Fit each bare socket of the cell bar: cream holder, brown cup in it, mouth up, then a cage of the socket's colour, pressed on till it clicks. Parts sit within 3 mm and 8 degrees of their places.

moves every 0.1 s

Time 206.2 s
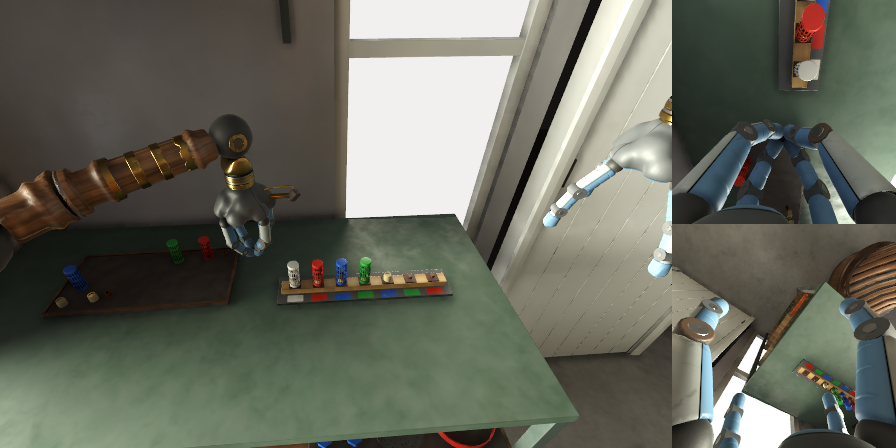C537 R626588363500600500400500510195t500390679i609500679m500609679r391500679e664540268 L451632397500600500577500437006t500511679i514500678m500485679r487500679e373574331

L554496497
L554494498500501500500
L554494498e542496524
Re499501505 L554494497e543495522
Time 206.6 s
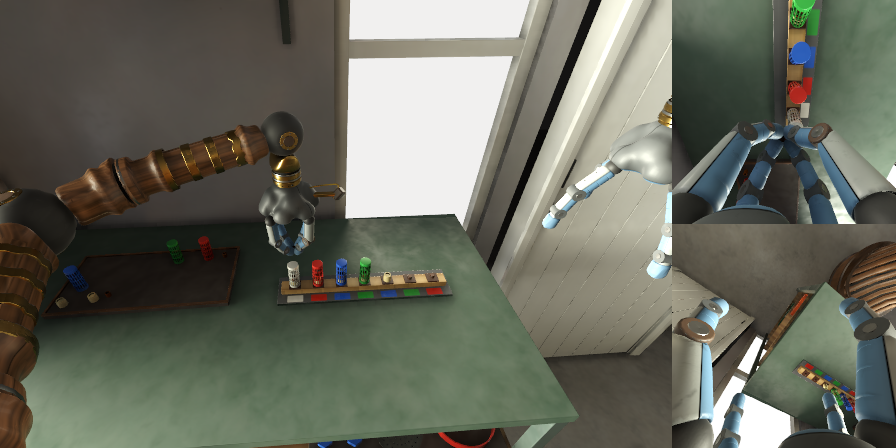C537 R626589363500600500400500510195t500390679i609500679m500609679r391500679e664541268 L479632396500600500577500436006t500511679i514500678m500485679r487500679e390574342

L554494497e543495520
L554495498e547499519
L554493499501501499500e548497517
L554497497e548498514
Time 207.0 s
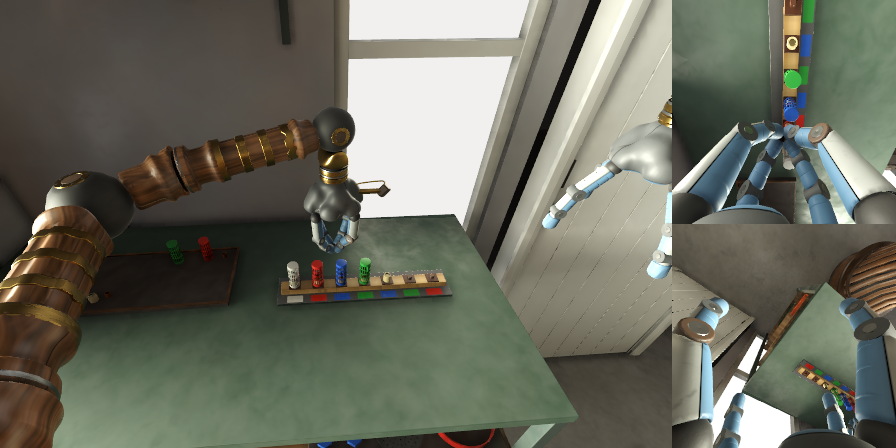C537 R625588363500600500400500510195t500390679i609500679m500609679r391500679e664541268 L500629396500600500577500436006t500511679i514500678m500485679r487500679e410571351

L553500497e549500512
L551508498e550504510
L548517498e546507507
L537525498
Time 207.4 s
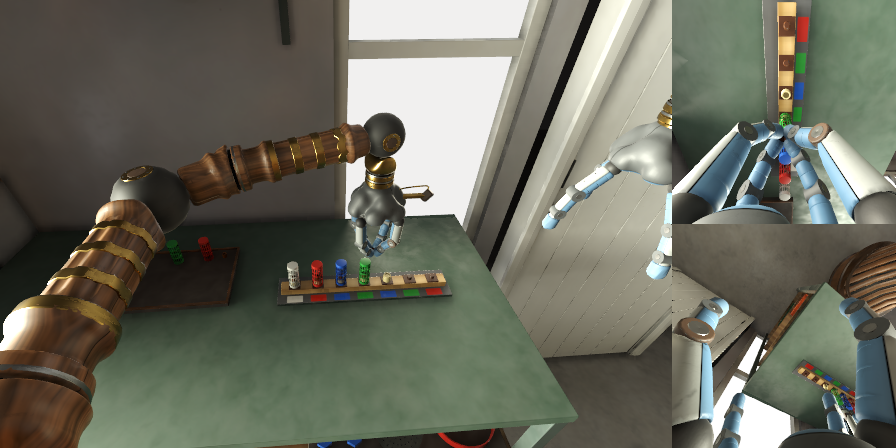C537 R625588363500600500400500510195t500390679i609500679m500609679r391500679e664541269 L526632395500600500576500435006t500511679i514500678m500485679r487500679e430571355

L525530498501501499500
L513530499
L505526499
L501518499
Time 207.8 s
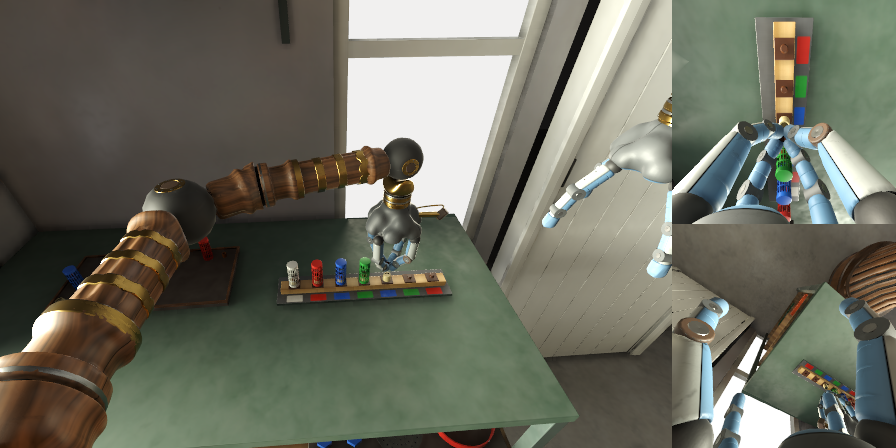C537 R625588363500600500400500510195t500390679i609500679m500609679r391500679e664540269 L534644395500600500576500435006t500511679i514500678m500485679r487500679e437578355

L500511498
L499504499
L499500499500500500500
hold
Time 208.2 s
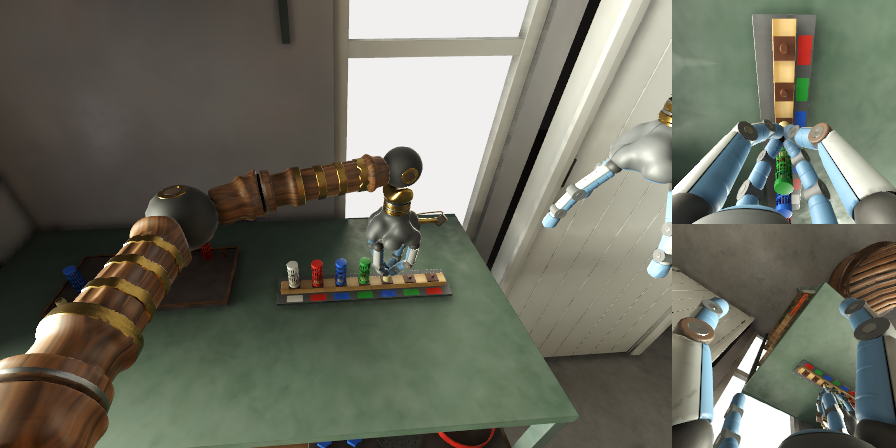C537 R625588363500600500400500510195t500390679i609500679m500609679r391500679e664540269 L534647395500600500576500435006t500511679i514500678m500485679r487500679e437580355

L499499499t501492496m500514492
hold
hold
hold
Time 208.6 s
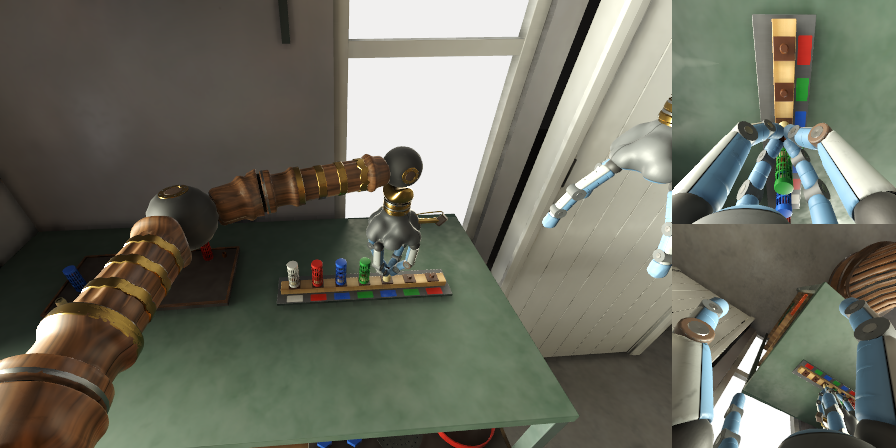C537 R625588363500600500400500510195t500390679i609500679m500609679r391500679e664540269 L534647395500600500576500435006t500511679i514500678m500486679r487500679e437580355

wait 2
L498499499
L497499499
Le502498500
hold
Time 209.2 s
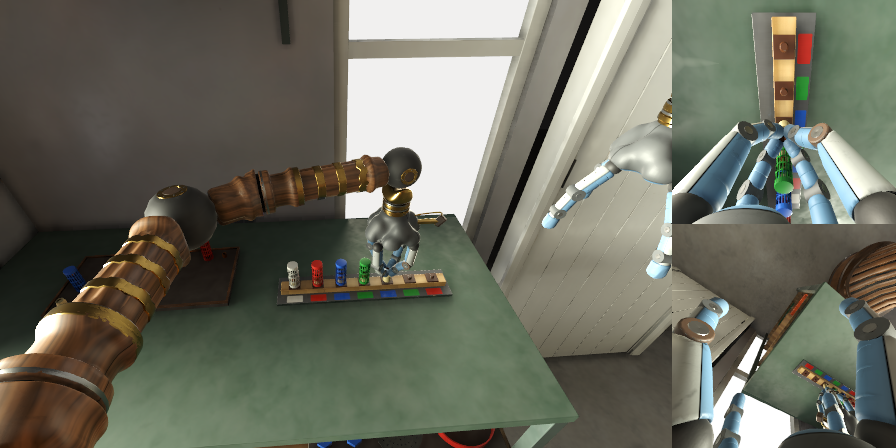C537 R625589363500600500400500510195t500390679i609500679m500609679r391500679e664541268 L534648395500600500576500435006t500511679i514500678m500486679r487500679e437580355

hold
hold
L500501498
L500502497
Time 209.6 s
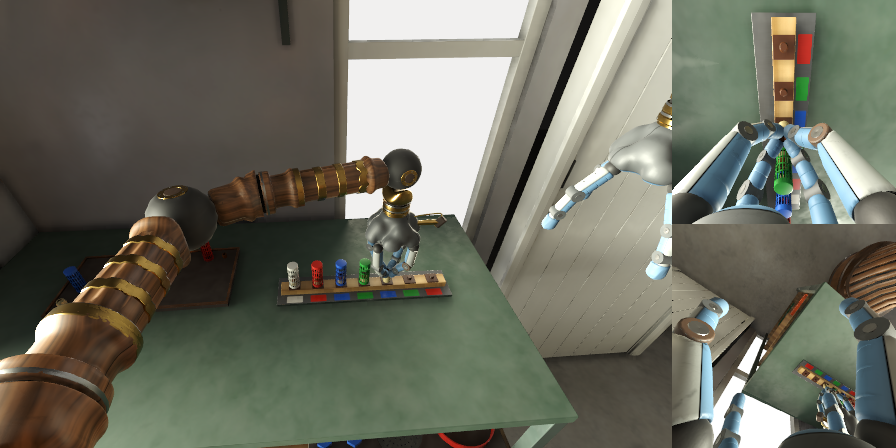C537 R625589363500600500400500510195t500390679i609500679m500609679r391500679e664541268 L534649395500600500576500435006t500511679i514500678m500486679r487500679e437580355

L500503498
L499503499
L499503499
L499502499
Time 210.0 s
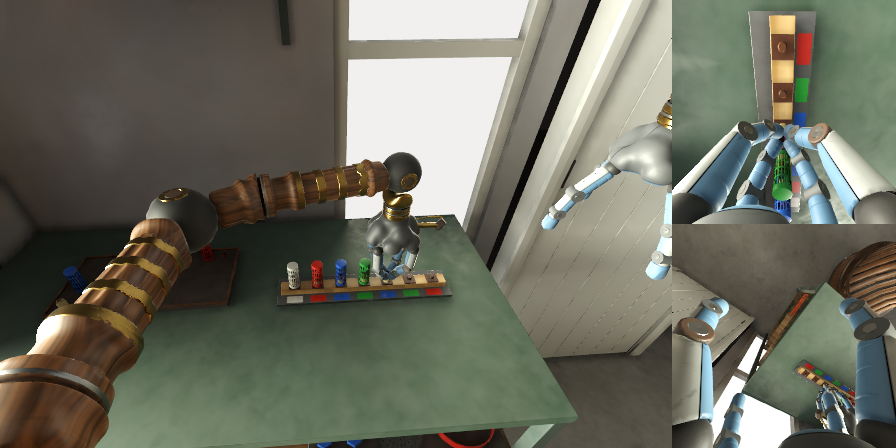C537 R625589363500600500400500510195t500390679i609500679m500609679r391500679e664541269 L534650395500600500576500435006t500511679i514500678m500486679r487500679e437581355

L499502499
hold
L498501499
hold
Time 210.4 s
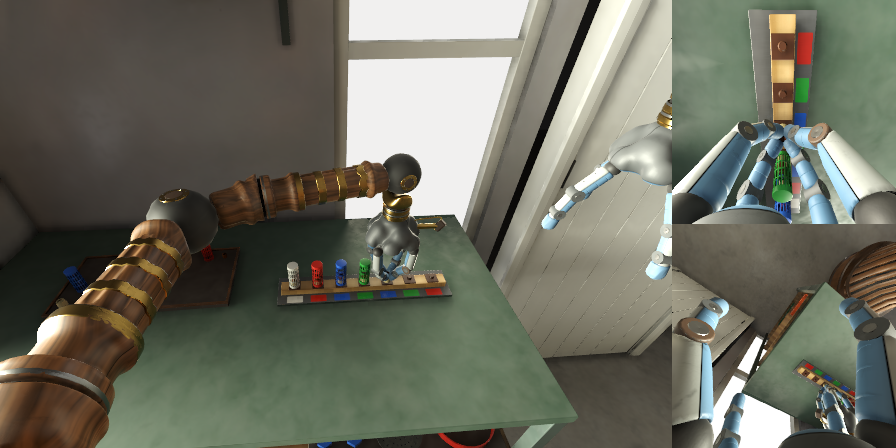C537 R625589363500600500400500510195t500390679i609500679m500609679r391500679e664541269 L534651395500600500576500435006t500512679i514500678m500486679r487500679e437582355

L499500499
hold
Lt501493497i492499496m499510495r508499496
Lt500498499i497500499m500504499r503500499
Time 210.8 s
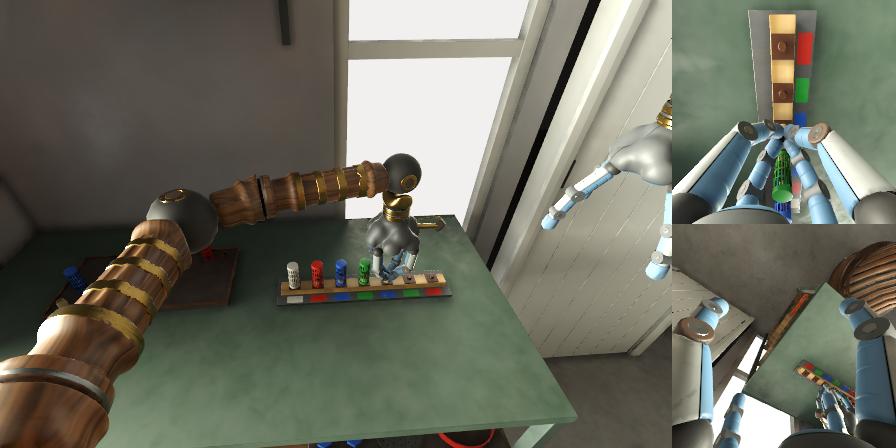C537 R625589363500600500400500510195t500390679i609500679m500609679r391500679e664541269 L534651395500600500576500435007t500512680i514500678m500485679r487500679e437582355

Lt500501500i501500500m500499500r499500500
Li501500500
Lt500502499i502500499m500498499r498500499
Lt500503499i502500499m500498499r498500499
Lt500508500i506500500m500494500r494500500
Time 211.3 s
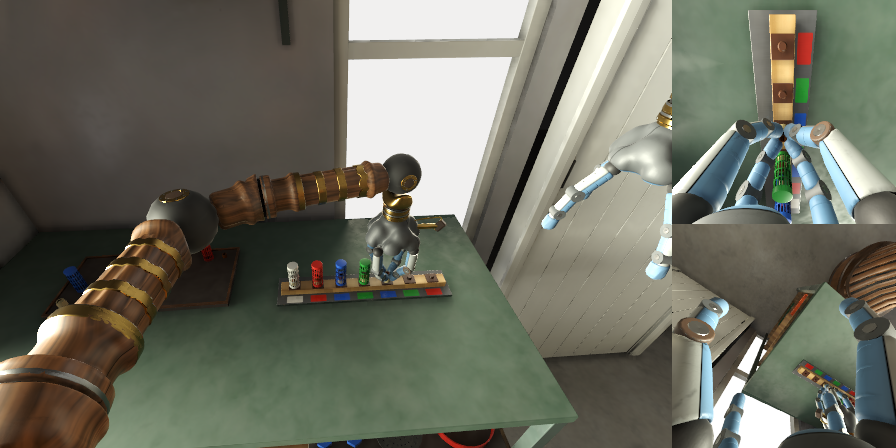C537 R625589363500600500400500510195t500390679i609500679m500609679r391500679e664541269 L534651395500600500576500435011t500514679i516500678m500483679r485500678e437582355

Lt500507500m500494500
Lt500504500i503500501m500496501r496500501
Lm500501500r499500500
Li499500500m500502500
hold
Lt500499500
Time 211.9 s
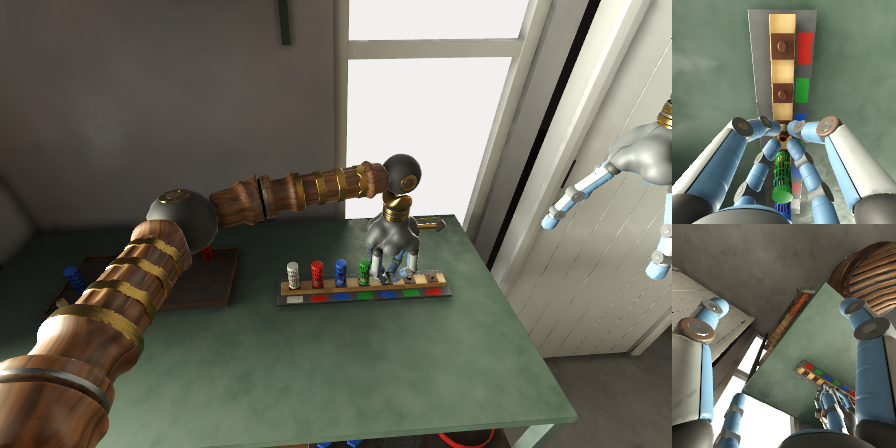C537 R625589363500600500400500510195t500390679i609500679m500609679r391500679e664541269 L534651395500600500576500435021t500520679i520500679m500480679r481500679e437582355

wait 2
L499495499t500506500i506500500m500494500r494500500
L499489499t500510500i510500500m500490500r490500500
L498479499
L496470499e500484501
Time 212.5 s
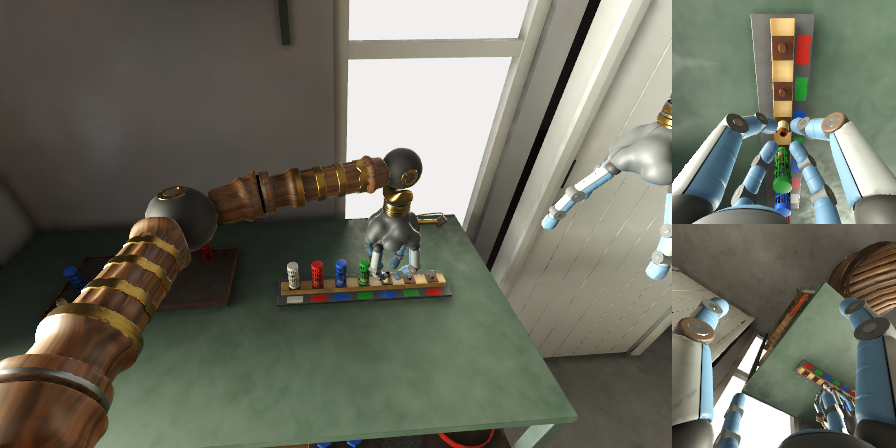C537 R625589363500600500400500510195t500390679i609500679m500609679r391500679e664541268 L534648395500600500576500435033t500527679i526500678m500474678r475500678e437580355

L489461499e495479501
L481456499e487477500
L470459498
L460466498
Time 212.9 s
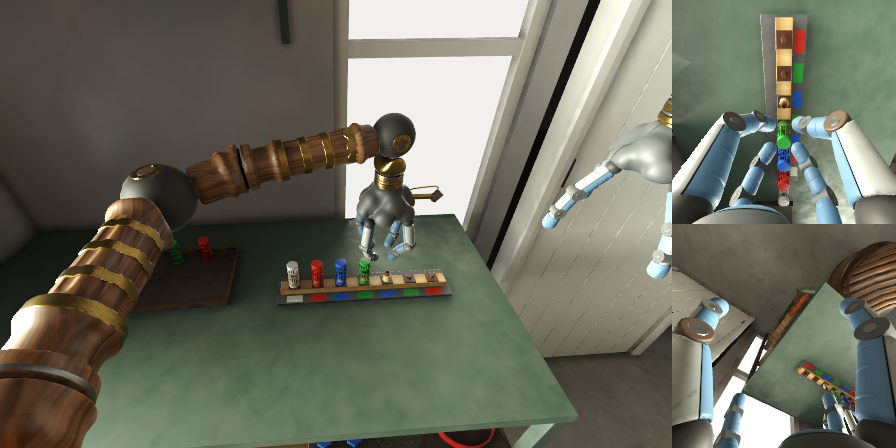C537 R625588363500600500400500510195t500390679i609500679m500609679r391500679e664540269 L526629395500600501576500435039t500529679i530500679m500470679r471500679e429570355

L451477499e462492494
L446488499e456498491
L445497498e456502489
L445502498e457505487
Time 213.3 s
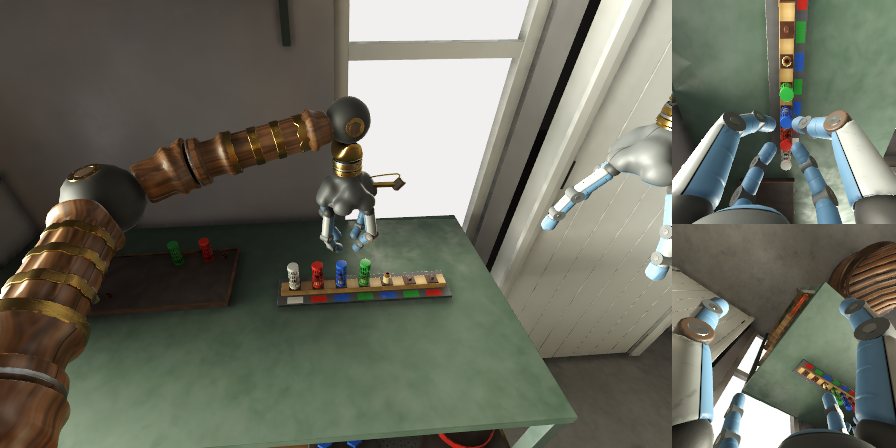C537 R625589363500600500400500510195t500390679i609500679m500609679r391500679e664541269 L505623394501600501576500435040t500529679i530500679m500470679r471500679e410569351

L444503499e458505485
L444502499e459504483
L444503498e459506481
L444503498e461506480
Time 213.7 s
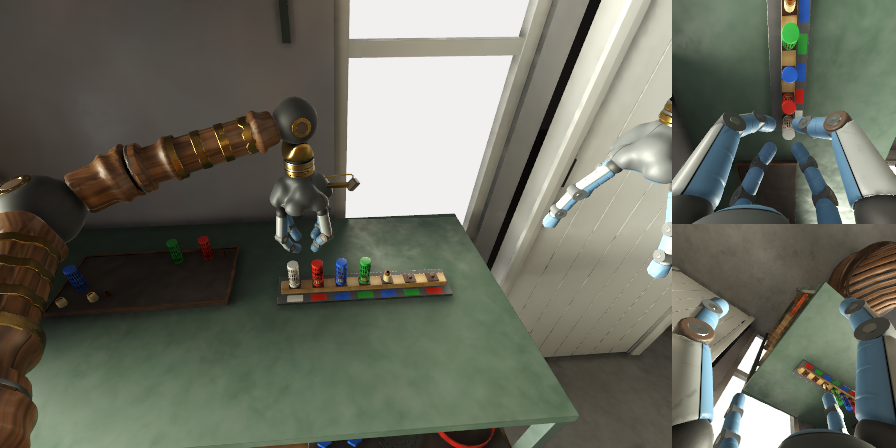C537 R625588363500600500400500510195t500390679i609500679m500609679r391500679e664541268 L480624394501600501576500435040t500529679i530500679m500470679r471500679e390570342

L445503498e463505478
L445504499e465506477
L445502499e468504477
L444503498e467504474
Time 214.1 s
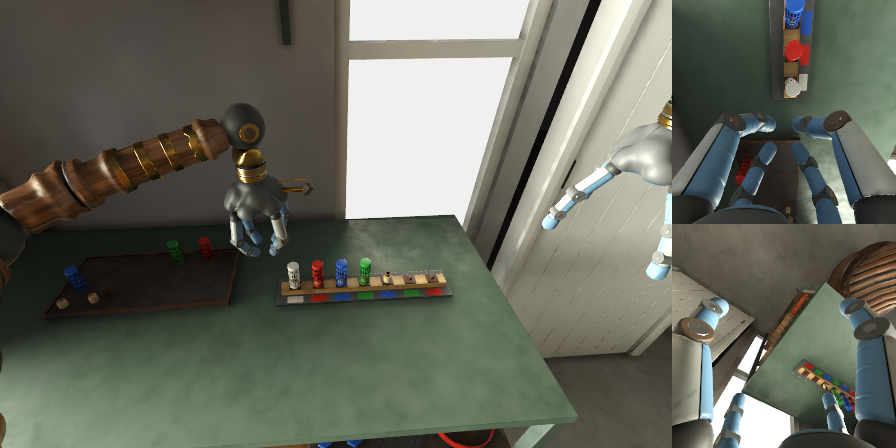C537 R626589363500600500400500510195t500390679i609500679m500609679r391500679e664541268 L456626393501600500576500435040t500529679i530500679m500470679r471500679e373572331

L445503498e471504475
L445503499e472503474
L445503499e475504474
L445503498e476505474
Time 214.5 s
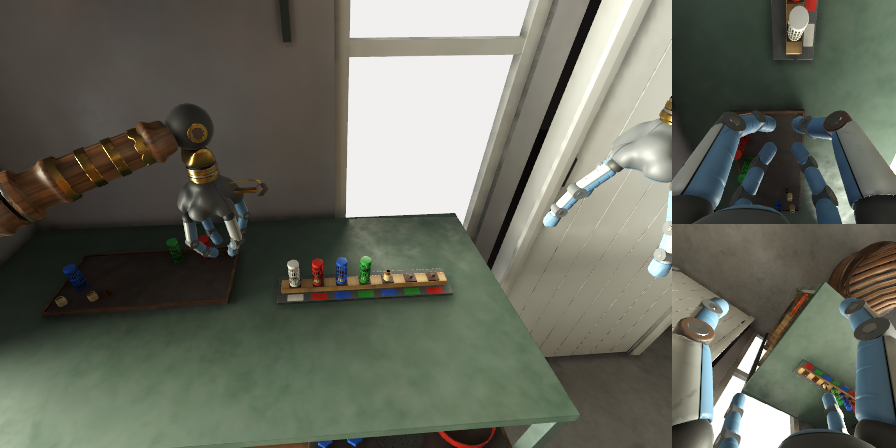C537 R626588363500600500400500510195t500390679i609500679m500609679r391500679e664541269 L432627393501600500576500435040t500529679i530500679m500470679r471500679e360573319

L445502498e479502475
L445504498e481504476
L445501499e483501476
L445504498e485503478
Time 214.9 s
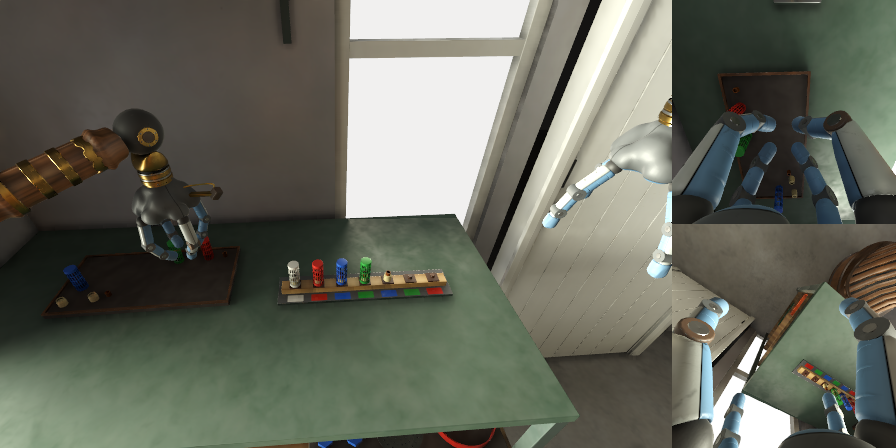C537 R626589363500600500400500510195t500390679i609500679m500609679r391500679e665541269 L408629393501600500576499435040t500529679i530500679m500470679r471500679e350576306

L446503498e487501480
L446504498e488504480
L446501499e490501482
L446503498e491501483
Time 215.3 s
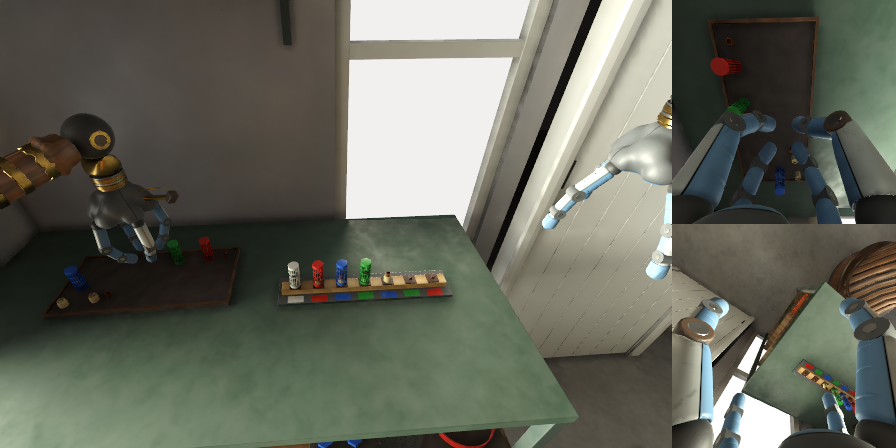C537 R626589363500600500400500510195t500390679i609500679m500609679r391500679e665541269 L387630392501600500576499435040t500529679i530500679m500470679r471500679e344576296

L445503498e492500484
L445503498e494500488
L446503498e495499489
L448503498e497498494
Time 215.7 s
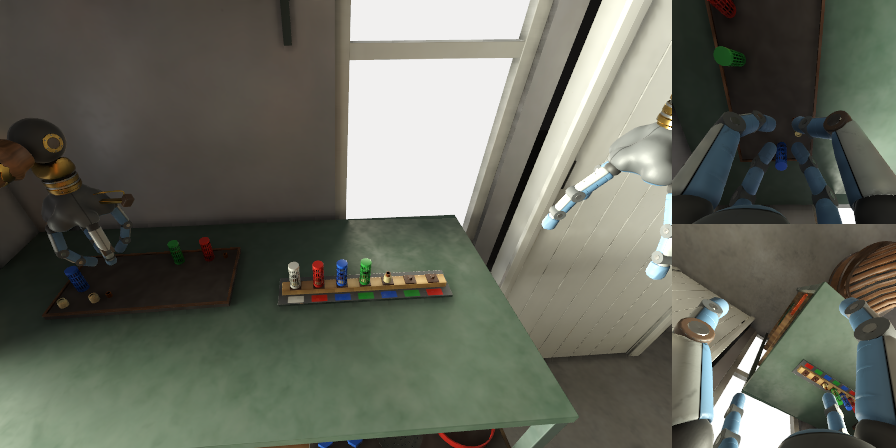C537 R626589363500600500400500510195t500390679i609500679m500609679r391500679e665541269 L363632392501600500576499435040t500529679i530500679m500470679r471500679e341576290

L452502498e498498496
L457502498e499499498
L466501498e500499501
L474499499e501499503
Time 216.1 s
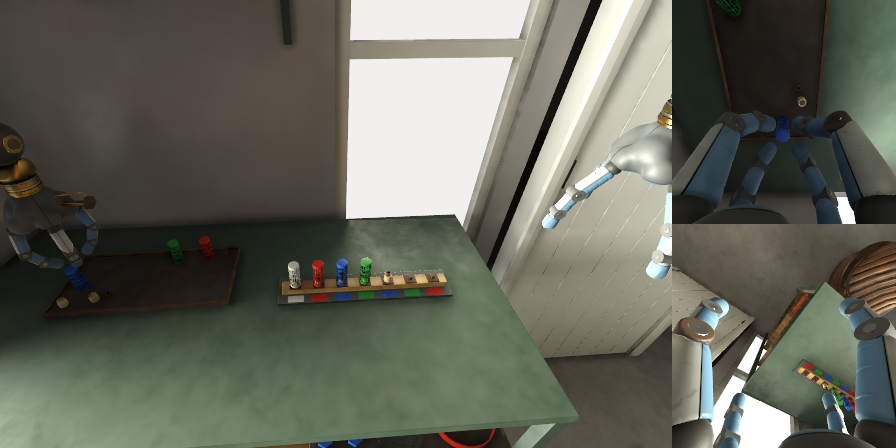C537 R626588363500600500400500510195t500390679i609500679m500609679r391500679e665541269 L341633391501600500576499435040t500529679i530500679m500470679r471500679e340575287

L483500499e501498502
L490500499
hold
hold
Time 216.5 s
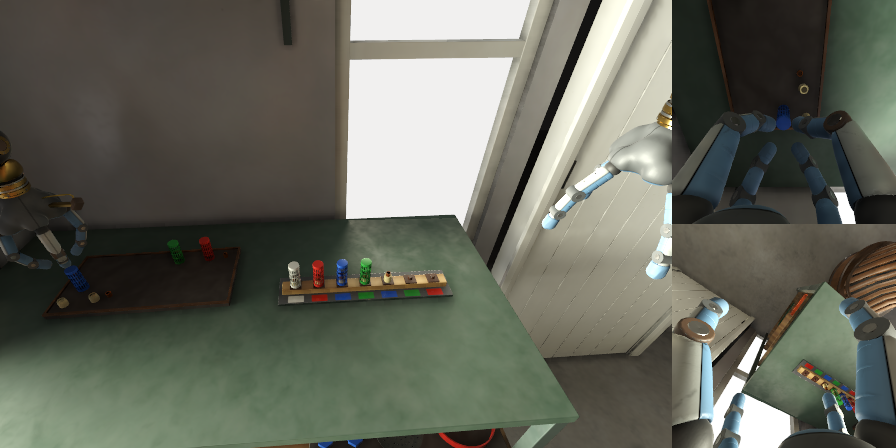C537 R626589363500600500400500510195t500390679i609500679m500609679r391500679e665541269 L335634391501600500576499435040t500529679i530500679m500470679r471500679e340575287

hold
hold
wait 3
L502498499
hold
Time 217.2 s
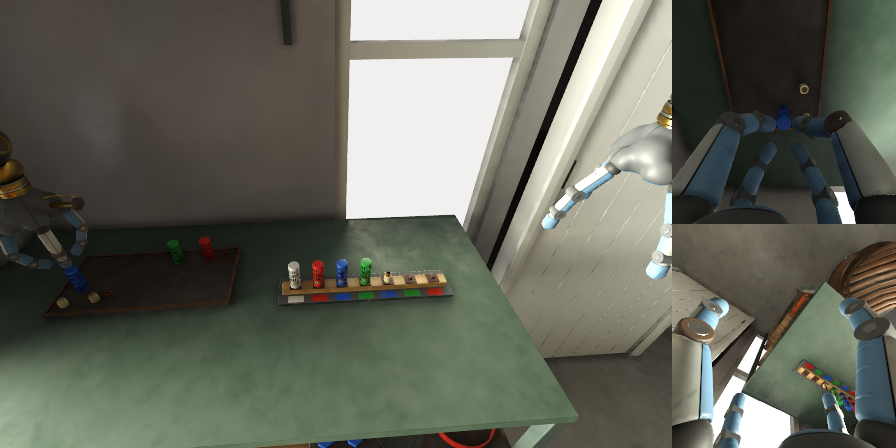C537 R626588363500600500400500510195t500390679i609500679m500609679r391500679e665541269 L335634391500600500576500435040t500529679i530500679m500470679r471500679e340575287

hold
hold
L501502499
L501506499
L501513499
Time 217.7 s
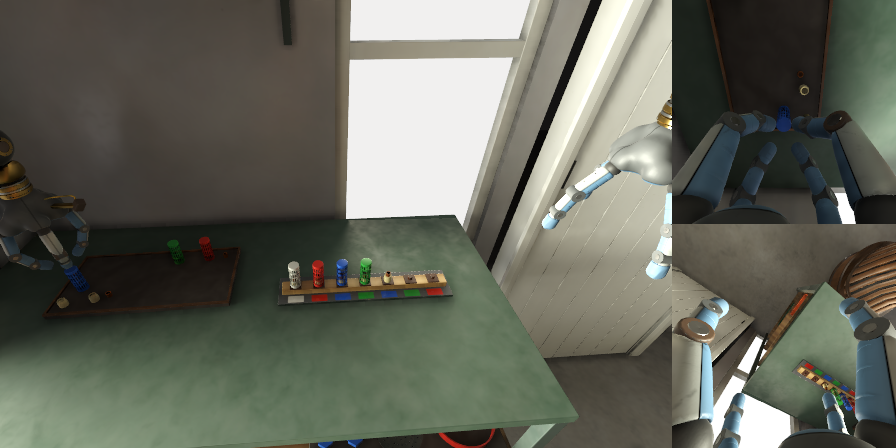C537 R626588363500600500400500510195t500390679i609500679m500609679r391500679e665541269 L336635392500600500576500435040t500529679i530500679m500470679r471500679e340576287

L501519499
L502520499
L501517499
L501512499
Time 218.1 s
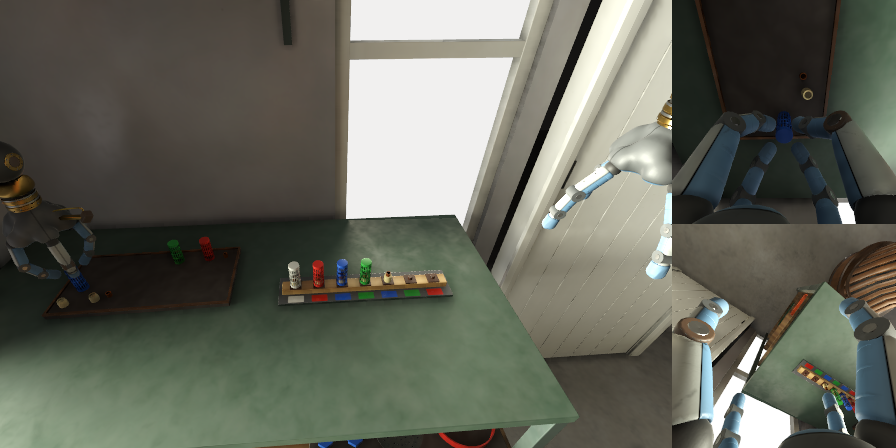C537 R626588363500600500400500510195t500390679i609500679m500609679r391500679e665541269 L336644392500600500576500435040t500529679i530500679m500470679r471500679e340581287

L501507499
L501502499
hold
L500499499
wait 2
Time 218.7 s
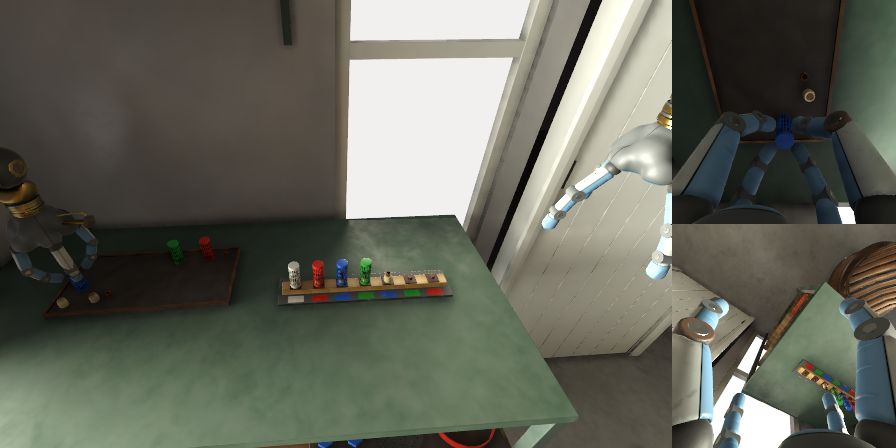C537 R626588363500600500400500510195t500390679i609500679m500609679r391500679e665541269 L336646392500600500576500435040t500529679i530500679m500470679r471500679e341582287

hold
Lt500495500i495500500m500505500r504500500
hold
Lt500495500i495500500m500505500r504500500
Lt500495500i495500500m500505500r505500500
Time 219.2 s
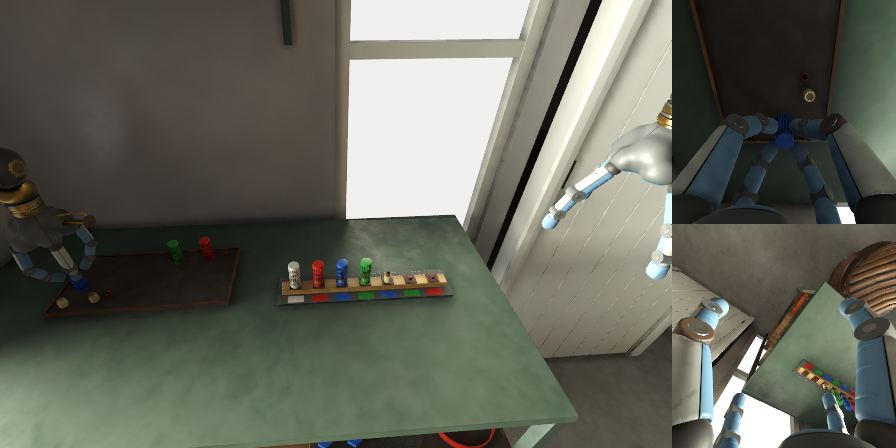C537 R626588363500600500400500510195t500390679i609500679m500609679r391500679e665541269 L336646392500600500576500435030t500524679i525500679m500475679r474500679e340582287

Lt500495500i495500500m500505500r505500500
Lt500495500i495500500m500505500r505500500
Li494500500m500503500r505500500
Lt500499499i499500499m500502499r501500499
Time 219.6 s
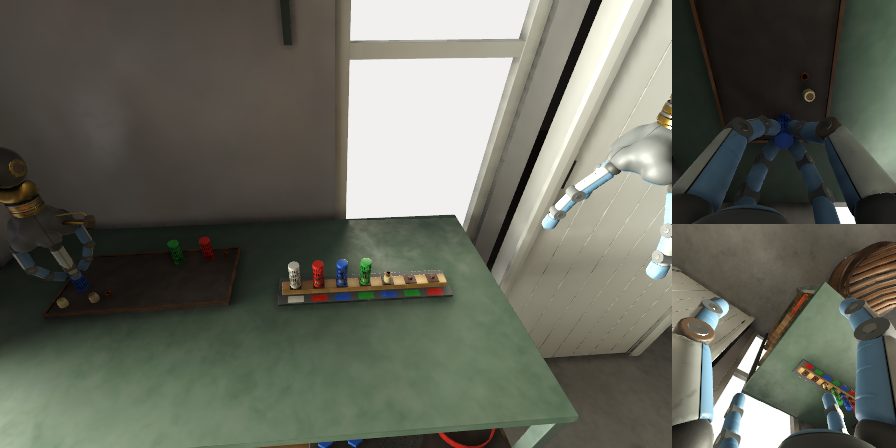C537 R626588363500600500400500510195t500390679i609500679m500609679r391500679e665541269 L336646392500600500576500435023t500521680i521500680m500478680r478500680e340582287

Lt500492495i489500493m500513493r512500493
Lt500484491i479500487m500523487r522500487
Lt500479488i472500482m500530481r529500482
Lm500529482r528500483
Lt500483491i476500486m500525485r524500486
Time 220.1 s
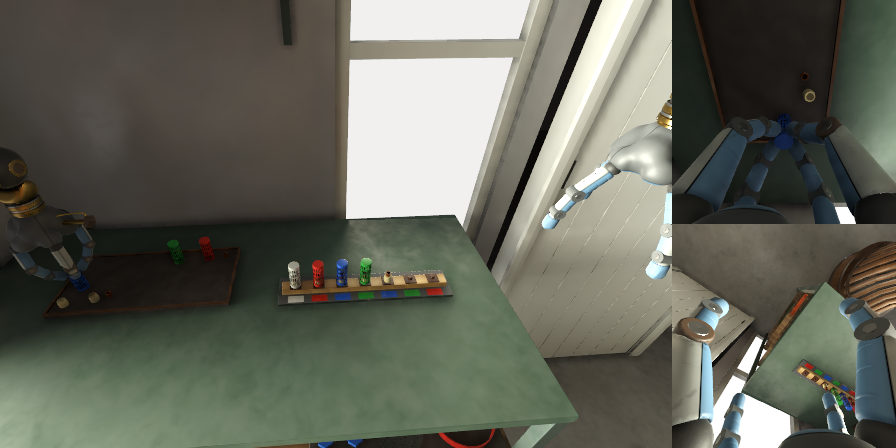C537 R626588363500600500400500510195t500390679i609500679m500609679r391500679e665541269 L336646392500600500576500435020t500519678i519500678m500479679r480500678e341582287

Lt500487493i481500490m500521489r519500490
Lm500521488
Lr519500489
Li481500489
L501496499
L501492499e501495503
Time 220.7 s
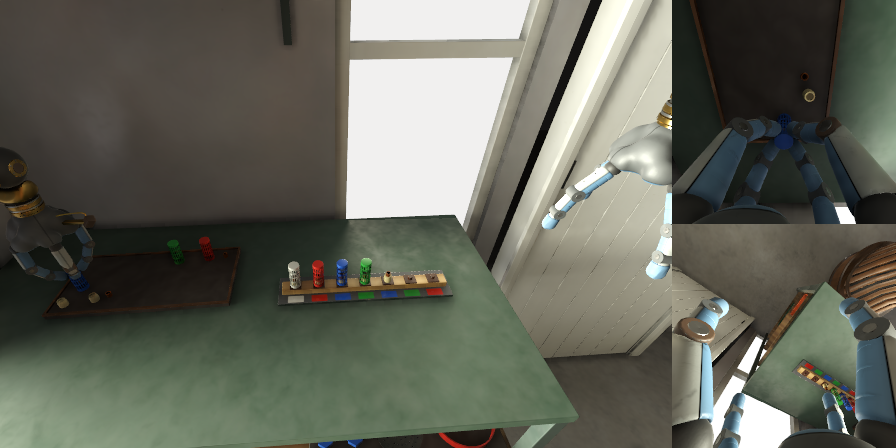C537 R626588363500600500400500510195t500390679i609500679m500609679r391500679e665541269 L336646392500600500576500435020t500519678i519500678m500479679r479500678e341582287

L505485499e500489502
L511479499
L523478499
L536479500
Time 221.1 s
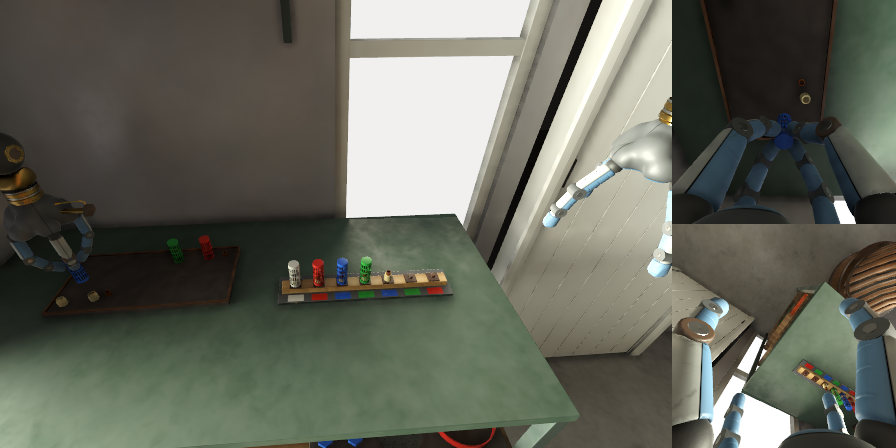C537 R626587363500600500400500510195t500390679i609500679m500609679r391500679e665540269 L341637392500600500576500435020t500519678i519500678m500479679r479500678e340577287

L547484499e503495508
Re500499503 L552486500t500485491i478500487m499524486r522500487e505496510
L554489500t500483490i476500485m499527484r525500485e506499512
L555491500t500484491i478500487m499525485r523500487e508498517
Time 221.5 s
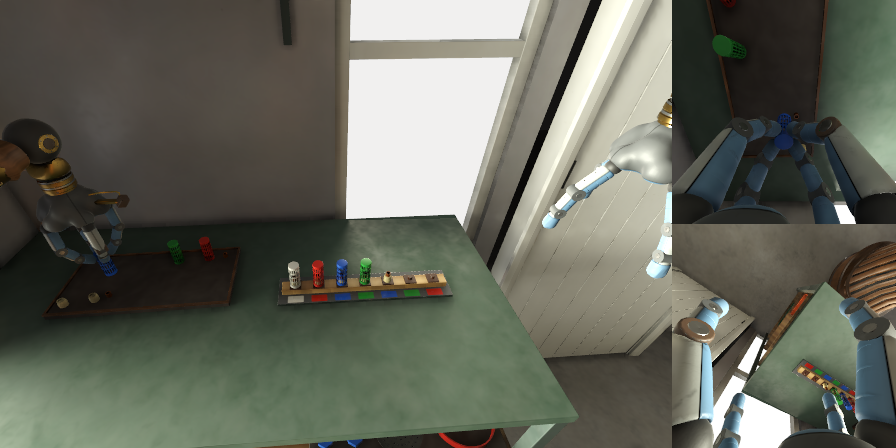C537 R626588364500600500400500510195t500390679i609500679m500609679r391500679e665541269 L363632392500600501576501435020t500519678i519500678m500479679r480500678e341576290

L555494499t500483490i476500485m500527483r525500485e509501518
L555491500t500481489i473500483m500529481r527500483e510497520
L555493500e511498522
Re499500503 L555493500m500529482e513500524
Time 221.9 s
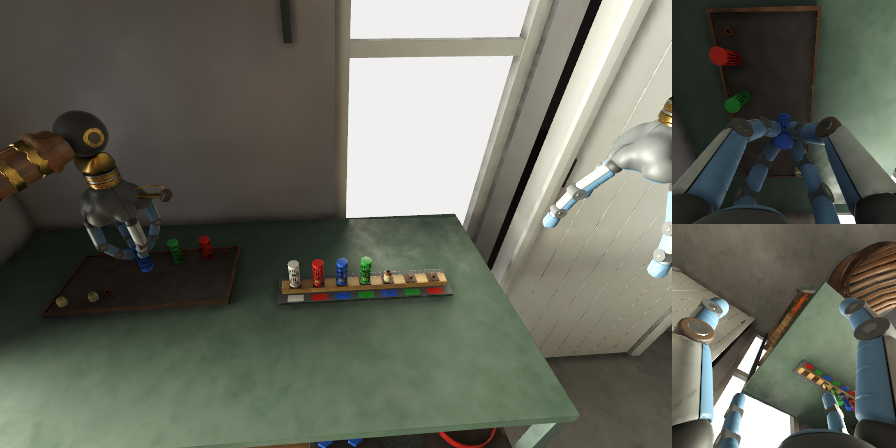C537 R626586363500600500400500510195t500390679i609500679m500609679r391500679e664540269 L387627393499600500576501435019t500519678i519500678m500480678r480500678e345573298

L555491500e515499525
L554491500e517496526
L554494499e519498528
L555492500e521497529
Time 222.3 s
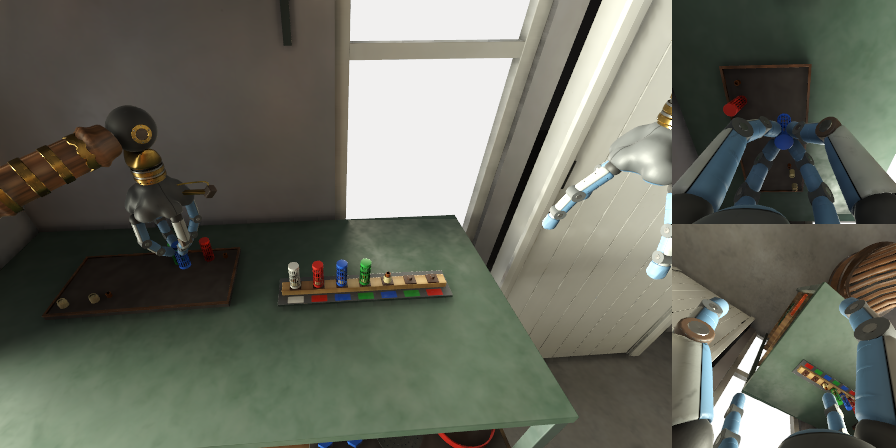C537 R626589363500600500400500510195t500390679i609500679m500609679r391500679e665541269 L408627393500600500576500435019t500519678i519500678m500480678r480500678e351573308

L554494500t500483490i476500486m500526484r525500485e523499529
Re500501503 L554491500t500481489i474500484m500529482r527500483e525496529
L554493499t500486492i481500489m500522487r520500488e526495530
L555494499t500485491i479500487m500524486r522500487e529497530
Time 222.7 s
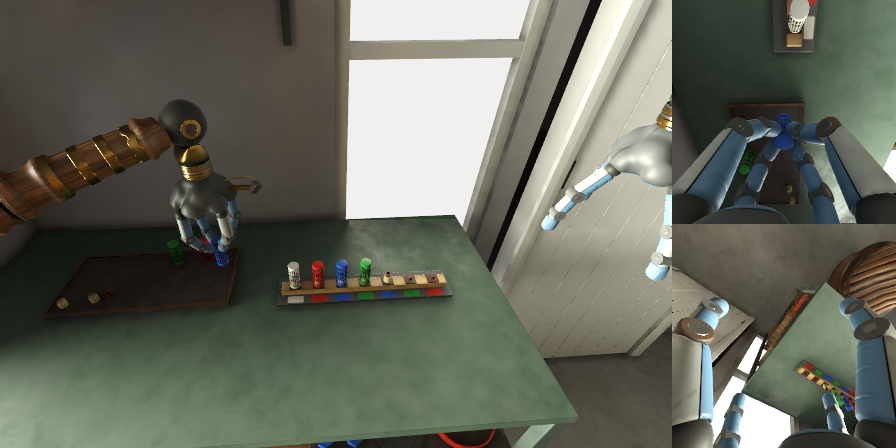C537 R626589363500600500400500510195t500390679i609500679m500609679r391500679e665541269 L435624393500600500576500435020t500519678i519500678m500480678r480500678e362571321

L554491501t500486492i480500489m500522487r521500488e531496530
Re499500504 L554493500t500487493i482500490m500521488r519500489e533496529
L554493500t500485491i479500487m500524486r522500487e535496528
Re498500504 L554493499t500486492i480500488m500522487r521500488e537495527
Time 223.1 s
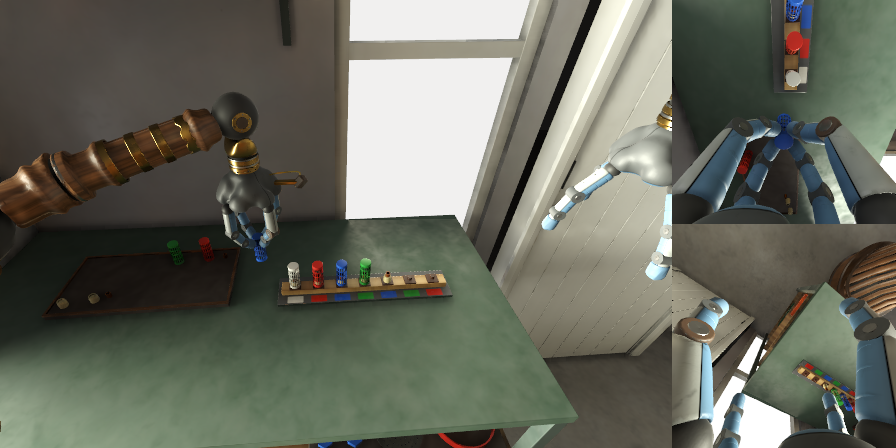C537 R626589363500600500400500510195t500390679i609500679m500609679r391500679e664541269 L459621394500600500576500435020t500519678i519500678m500480679r480500678e376569333

L553493499e538495525
L553493499i480500489e542495525
L553492500i482500489m500521488r519500489e543495523
L554493500e545495521
